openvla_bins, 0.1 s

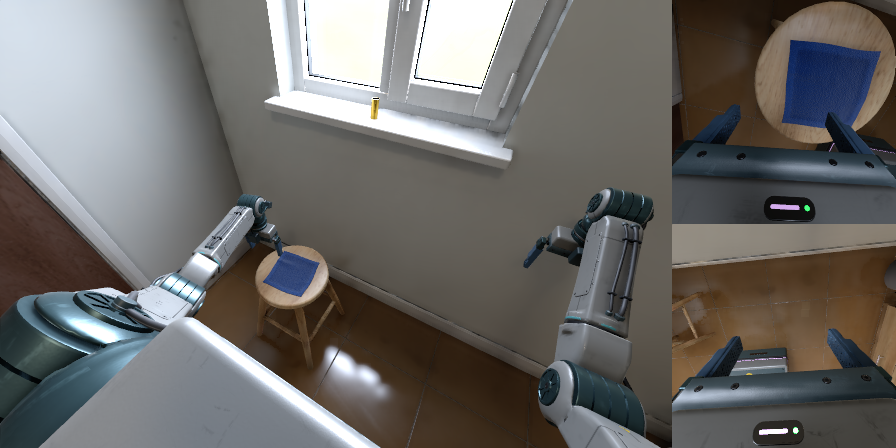R 543 119 653, 0 71 70, 87 35 -36, 110. L -262 91 987, 4 71 70, 93 23 -28, 110. Camera 1329, 0 -71 -70

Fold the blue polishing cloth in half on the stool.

128 128 128 128 128 128 255 129 130 129 128 128 128 255
